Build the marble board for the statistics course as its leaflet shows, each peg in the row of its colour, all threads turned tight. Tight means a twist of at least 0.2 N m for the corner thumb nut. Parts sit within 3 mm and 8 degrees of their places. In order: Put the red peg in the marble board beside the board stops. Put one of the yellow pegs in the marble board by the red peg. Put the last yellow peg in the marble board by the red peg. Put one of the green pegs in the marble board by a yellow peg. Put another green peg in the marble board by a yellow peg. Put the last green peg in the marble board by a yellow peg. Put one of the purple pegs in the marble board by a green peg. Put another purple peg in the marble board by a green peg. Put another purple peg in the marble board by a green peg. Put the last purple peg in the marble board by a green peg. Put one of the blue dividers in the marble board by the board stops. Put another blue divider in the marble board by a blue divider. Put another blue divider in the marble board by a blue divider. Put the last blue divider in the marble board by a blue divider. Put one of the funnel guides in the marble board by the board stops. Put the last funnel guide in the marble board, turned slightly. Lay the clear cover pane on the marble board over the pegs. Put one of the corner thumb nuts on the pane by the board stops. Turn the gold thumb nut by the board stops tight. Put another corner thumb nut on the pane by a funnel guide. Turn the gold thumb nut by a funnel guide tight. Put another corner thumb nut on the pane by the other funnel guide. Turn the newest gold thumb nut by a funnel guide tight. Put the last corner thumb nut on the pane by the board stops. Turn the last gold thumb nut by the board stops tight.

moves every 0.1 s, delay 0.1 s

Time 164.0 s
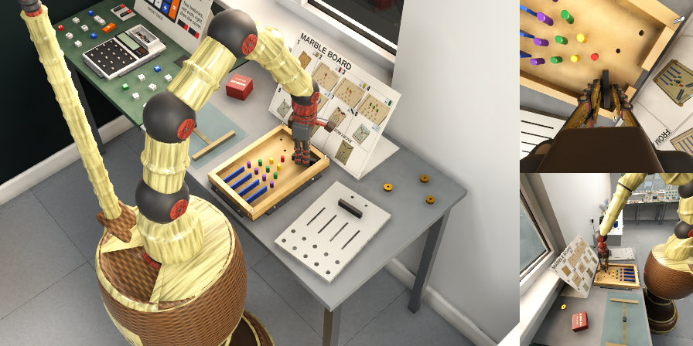C550 R520867569500600500537500593025e477712525

R501482496
R503477493500501500500
R510479483500503500500
R517486471500506500500
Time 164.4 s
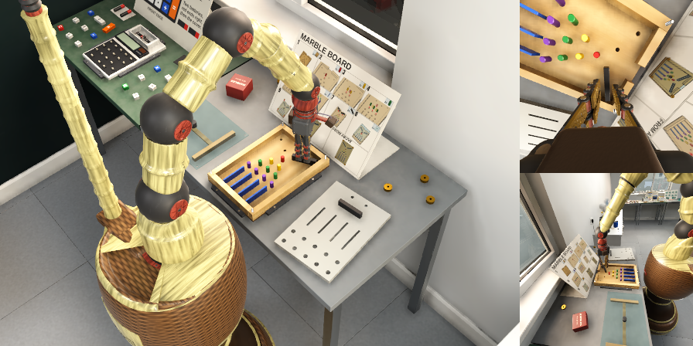C550 R521859567500600500538500592025e474707519

R525492460500509500500
R530497452500510500500
R531499448499511500500
R531499447499511500500
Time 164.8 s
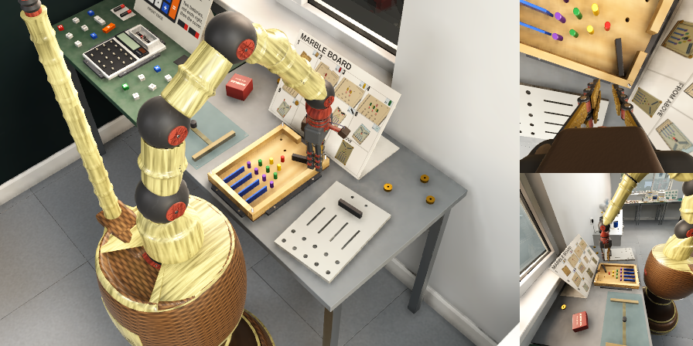C550 R533857549500600501550499586025e479705509

R531499448499511500500
R530499450499511499500
R526500457499509499500
R520502466499507499500
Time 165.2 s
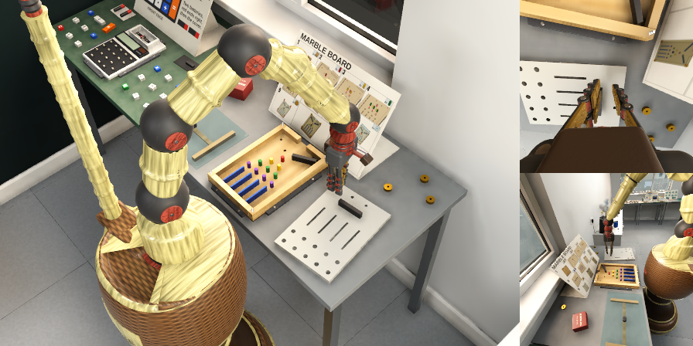C550 R546857527500600501564499577025e486706499

R512507479499504499500
R505510491499502499500
R501510498
R499506500
